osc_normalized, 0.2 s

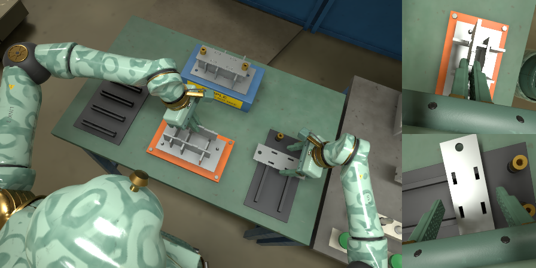R 523 -296 54, 0 42 -91, 100 -1 0, 76. L 478 -4 140, 0 -43 -90, -100 1 0, 5. Base. Camera 176 -101 859, 37 10 -92, 38 -92 5

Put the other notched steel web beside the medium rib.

[0.000, 0.000, 0.000, 0.000, 0.000, 0.000, -0.38, 0.001, -0.006, -0.010, 0.000, 0.000, 0.000, 1.00, 0.000, 0.000, 0.000]
